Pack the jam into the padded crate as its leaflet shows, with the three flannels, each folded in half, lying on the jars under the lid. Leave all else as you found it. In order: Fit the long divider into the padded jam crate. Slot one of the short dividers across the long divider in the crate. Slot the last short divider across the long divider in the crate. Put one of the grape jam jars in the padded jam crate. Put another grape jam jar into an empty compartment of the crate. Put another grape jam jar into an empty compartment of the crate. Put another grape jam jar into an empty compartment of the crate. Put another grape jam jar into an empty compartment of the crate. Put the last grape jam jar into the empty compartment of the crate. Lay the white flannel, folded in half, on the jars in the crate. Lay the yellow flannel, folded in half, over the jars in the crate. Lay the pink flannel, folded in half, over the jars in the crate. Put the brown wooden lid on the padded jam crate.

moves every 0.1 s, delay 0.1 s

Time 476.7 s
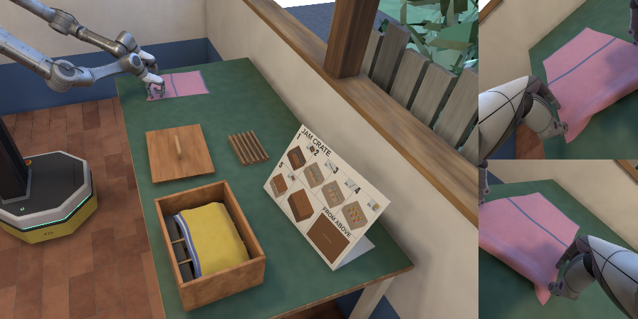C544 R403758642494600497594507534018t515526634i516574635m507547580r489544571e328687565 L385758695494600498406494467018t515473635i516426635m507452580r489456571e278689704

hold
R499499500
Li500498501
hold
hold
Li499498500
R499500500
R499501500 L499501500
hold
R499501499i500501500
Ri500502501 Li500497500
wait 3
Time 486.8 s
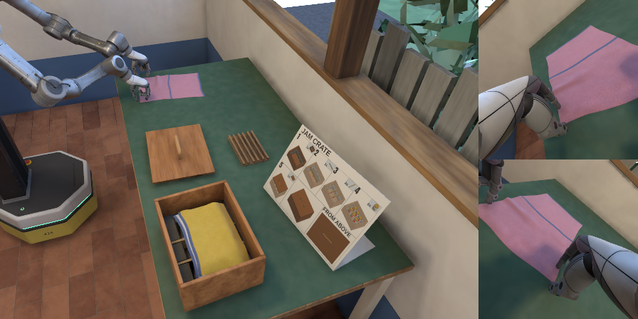C544 R385757634494600498594507534018t515526634i516575635m507547580r489544571e318697551 L375757691494600498406493466019t515473635i517425636m507453580r489456571e268696705

R499501500 L499502500
hold
hold
Ri500501501
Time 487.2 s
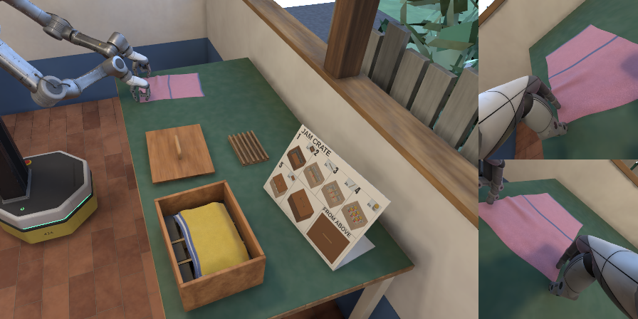C544 R386758634494600498594506534018t515526634i516574635m507547580r489544571e318697551 L376758691494600498406494466019t515473635i517425636m507453580r489456571e269696704

hold
Li499500499
hold
hold
Ri500502500
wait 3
R499501500 L499500500i500500501
Ri500503500 L499501500
hold
hold
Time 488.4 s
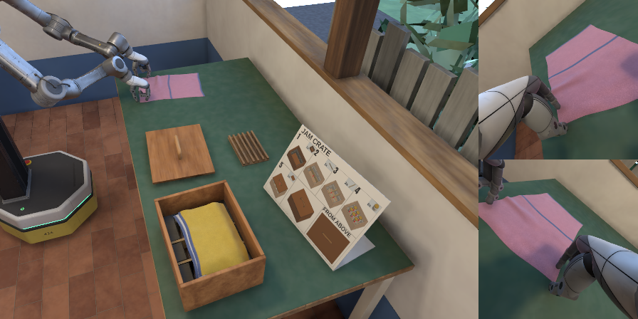C544 R386758634494600498594506534018t515526634i516575635m507547580r489544571e318697551 L376758691494600498406494466018t515473635i516425635m507453580r489456571e269696704

L499502500
Ri500502501
hold
Ri500503501
Li500499500
R499501500 L498502499
R497501499 L494501498i500498500
R495501498 L489501496
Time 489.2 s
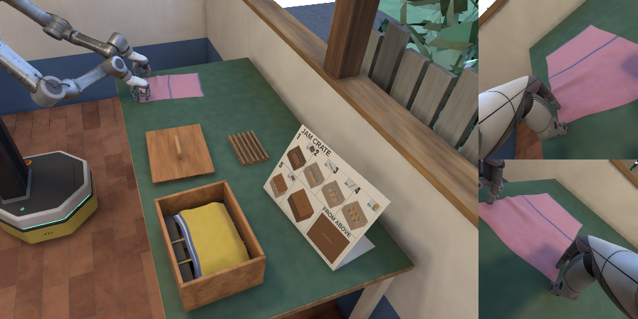C544 R385758634494600498594506534018t515526634i516575635m507547580r489544571e318697551 L375758691495600498406494466018t515473635i516425635m507453580r489456571e269696704

R493501498 L486502496
R492501498 L485502496i500504500
R492501497i500498500 L485501496i501506500
R492501497i500495500 L485501496i501508499
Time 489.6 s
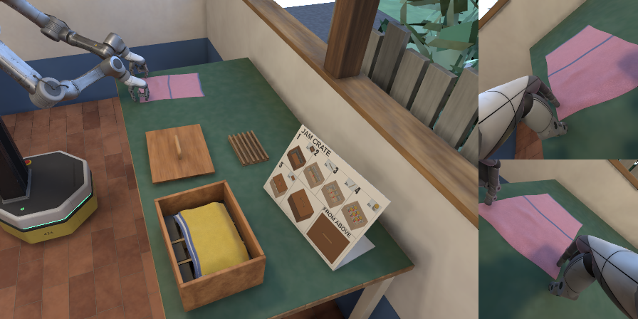C544 R383758633495600498594506534022t515526634i516582636m507547580r489544571e317698550 L371758689495600498406495466022t515473635i515418636m507452580r489456571e264698705

R492501497i500493500 L486502496i501510499
R492501497i501492499 L486501496
R492502497500500500500i501491499 L485501495i501508499
R492501497i501491499 L485501495i501507499
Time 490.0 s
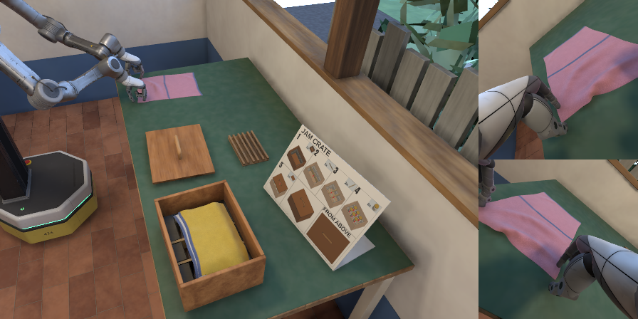C544 R381758633495600498594506534020t515526634i516579636m507547580r489544571e315699548 L366758688495600498406495466019t515474635i516425636m507453580r489456571e260701706

R492501497 L486501496
R492501497i501494499 L486501496i500505499
R490501497 L486500495i500503499
R489501496 L486501495i500502499
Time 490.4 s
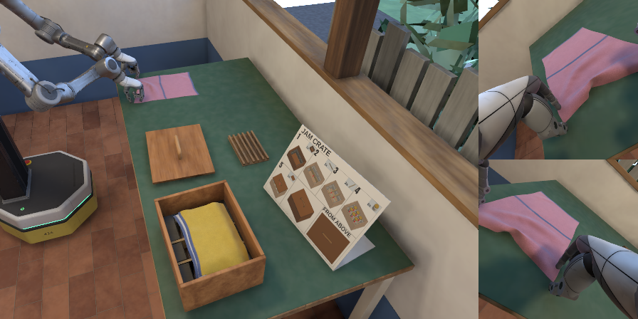C544 R378758632495600499594505534018t515526634i516574636m507547580r489544571e313700546 L360758686495600498406494466017t515474635i517427635m507453580r489456571e255703706

R488500495i500497499 L487501495i500501499
R488500495i500497499 L487500496i499499500
R488501495i500498499 L486501495
R488500496i500500499 L487501495i499500500
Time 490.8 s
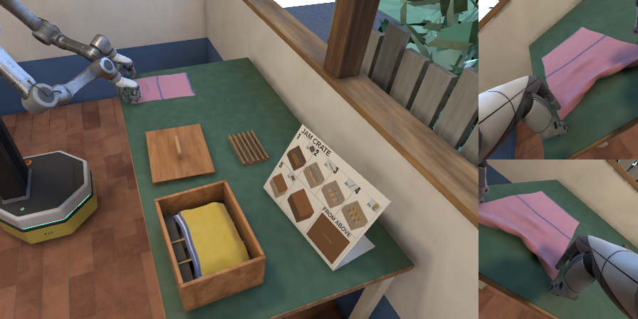C544 R373758630495600498594505534017t515526634i517572635m507547580r489544571e311701544 L355758684495600498406494466018t515473635i516427635m507452580r489456571e251705706

R488501496i500499500 L486501495i500501500
R488501496i500499500 L486501495
R489500496i500500501 L486501495
R488501496 L487501495
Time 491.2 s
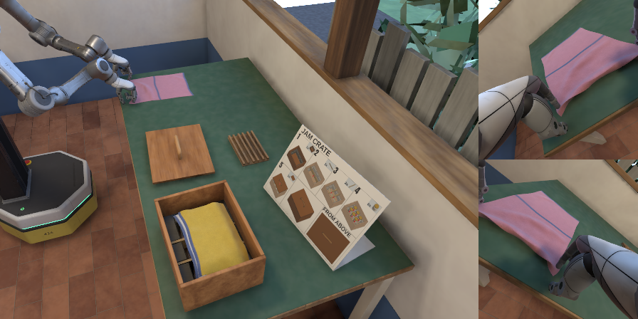C544 R369758629495600498594505534019t515526634i516575635m507547580r489544571e308703542 L350758682495600498406495466019t515473635i516423635m507452580r489456571e246706706

R490501496i500498500 L489501496i501504500
R492501497 L491501497i501505500
R495501498i500496499 L494501498i501505499
Ri500495499 Li501507499
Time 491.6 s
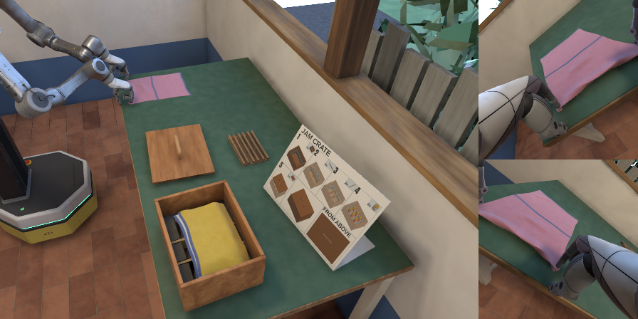C544 R366758628495600499594505534020t515526634i516577636m507547580r489544571e305704540 L347758681495600498406495466020t515473635i516422636m507452580r489456571e243707706

R498501499
Ri501495499
R499501499 L499501499
R503501501i501495499 L502501501i500506499
R507501502 L506501502
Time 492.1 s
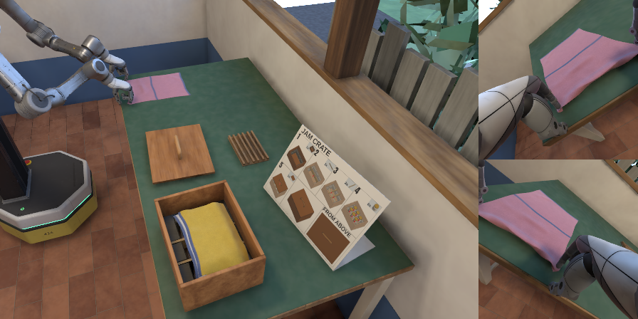C544 R366758627495600498594505534019t515526634i516575635m507547580r489544571e305704540 L346758681495600498406494466019t515473635i516425636m507453580r489456571e243708706

R509501503 L509501503
R509500504 L509501503
R509500504i499503501 L509500504i500497500
R510500504i499506501 L510500504i499494501
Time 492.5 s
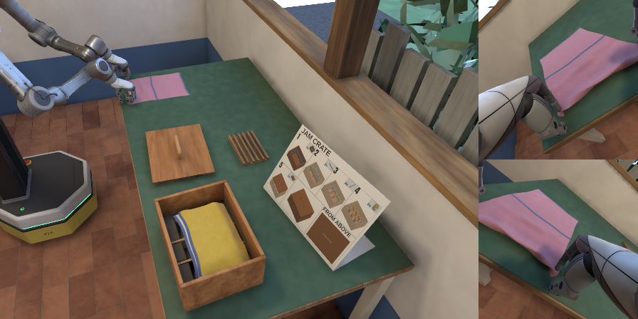C544 R369759629494600498594506534015t515526634i517568634m507547580r489544571e307703542 L350759682494600498406494466014t515474635i517434634m507453580r489456571e246707706

R510500503i499507502 L510500504i499492501
R509501503i499508502 L509500504i499491502
R509501503i499509502 L509501504i499490502
R510501503i498511502 L509501504i499490502
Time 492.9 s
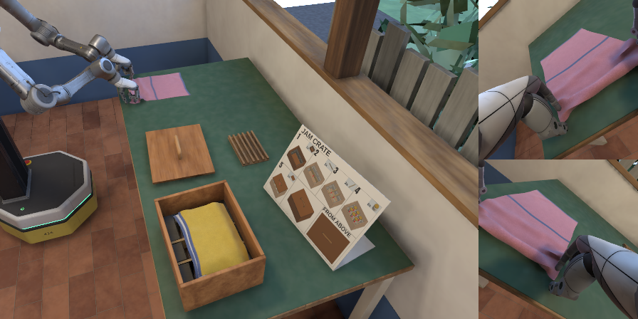C544 R373759630494600498594506534015t515526634i517568634m507547580r489544571e309702544 L354758684494600498406494466015t515473635i517431634m507452580r489456571e249706706

R511501503i498513502 L510501504i499489502
R511502503i498513502 L510501504i498488502
R510502503i498514502 L510501504i498487502
R510501503i498515502 L510501504i498486502
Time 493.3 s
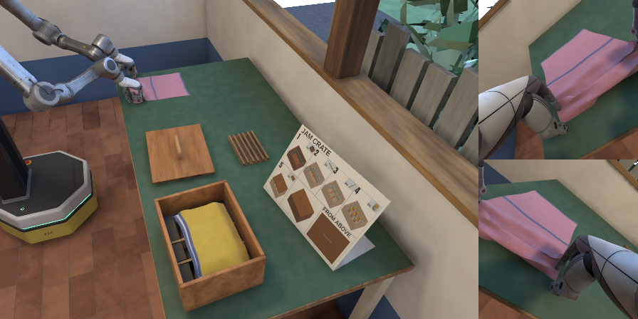C544 R377758632495600498594506534016t515526634i517569634m507547580r489544571e312701547 L358758685494600498406494466016t515473635i517429634m507452580r489456571e253704705

R511501504i498516502 L510501504i498486502
R510502503i498515502 L509502505i498487502
R508502503i498515502 L508501504i498487502
R507501502 L506501503i498487502
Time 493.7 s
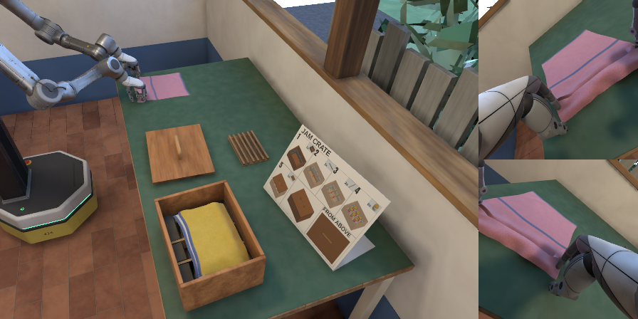C544 R381758633495600498594506534018t515526634i516574635m507547580r489544571e314700549 L362758687494600498406494466018t515473635i516426635m507452580r489456571e256703705

L503502502
Ri499512501
L500502501
hold
Ri499510500 Li499489500
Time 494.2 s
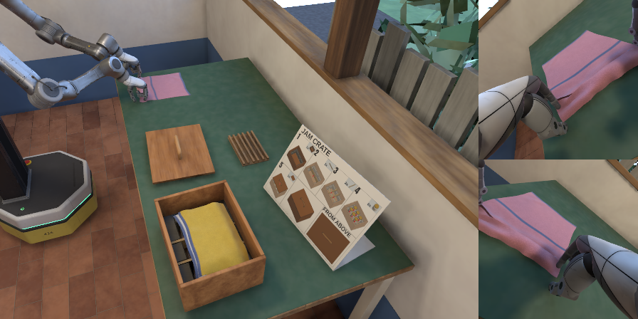C544 R383758634495600499594505534020t515526634i516577636m507547580r489544571e315699550 L363758687495600498406494466019t515473635i516424636m507452580r489456571e257702705

R501502499i499509500
R504502500 L503502503
R507501501i499508501 L506501504
R509501502499500501500i499507501 L508501504i499491501
R509501503 L508501504i499492501
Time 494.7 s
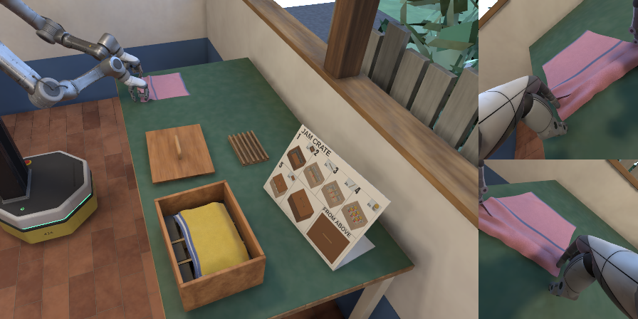C544 R384758634495600498594505534020t515526634i516578635m507547580r489544571e316699551 L365758688494600498406494466020t515474635i516423635m507452580r489456571e259702705

R509501503i499507501 L508501504
R508501502 L508501504501500500500i499493501
R508501502 L508501504i499493501
R508501503 L508501504
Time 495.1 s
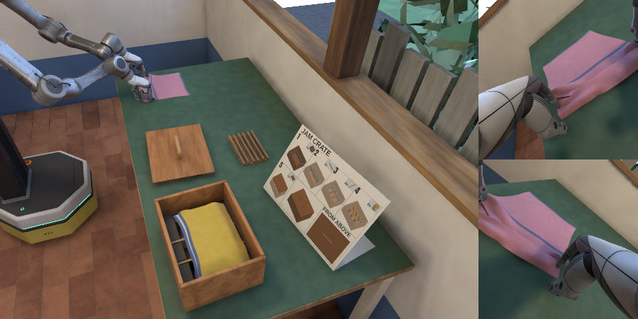C544 R388758635494600498594506534019t515526634i516576636m507547580r489544571e318697554 L368758689494600498406494466020t515474635i516423636m507452580r489456571e262700704

R506501502i498507501 Li499494501
Ri498506501 L502501501
Li499495500
hold
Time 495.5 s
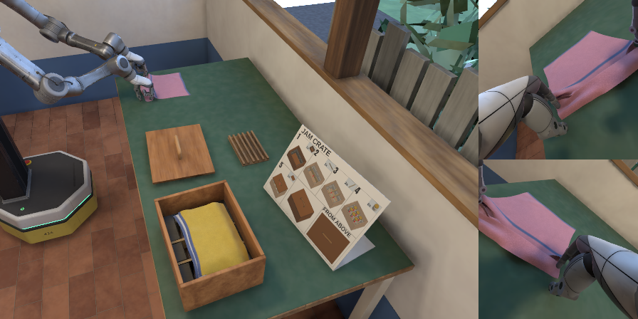C544 R390758636494600498594506534019t515526634i516577636m507547580r489544571e319696556 L371758690494600499406494466019t515474635i516423636m507453580r489456571e264699704

R500501499i499505500 L499500500
R500498499 L499497500
R500495499i500505500 L498494500499500500500i499496501
R499493498i500502500 L497492499i499499501
R496492498i501496500 L495493497i500504500
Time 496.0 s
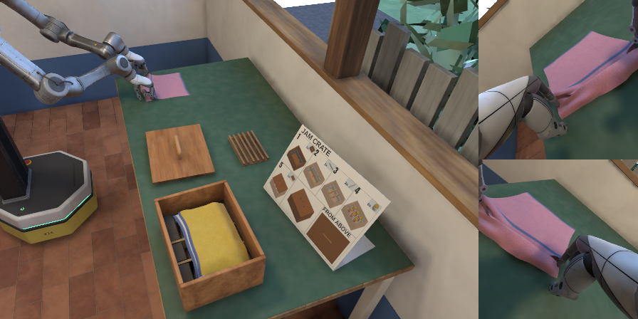C544 R390757636494600498594507534022t515526634i515581636m507547580r489544571e319696555 L371757690494600498406494466022t515474635i516419636m507453580r489456571e263699704

R494494498500500499500i501495499 L493495495i501506499
R493498498i501495499 L492498494
R494503498 L494502496
R496505499i500499500 L496505498i500502500
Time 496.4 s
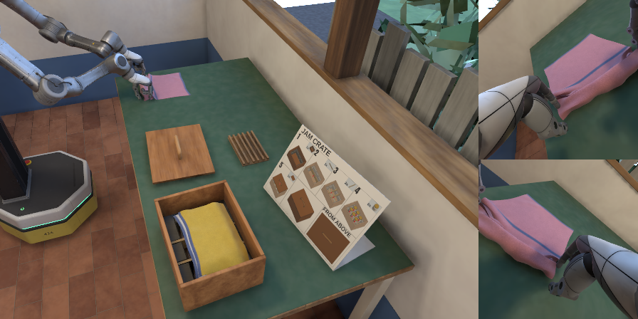C544 R389755635495600498594506534019t515526634i516576635m507547580r489544571e318697553 L368755688494600498406494466019t515474635i516423636m507453580r489456571e261700704

R498505499 L498506499
R498504500 L498505499i500501500
R498502500
R499500500
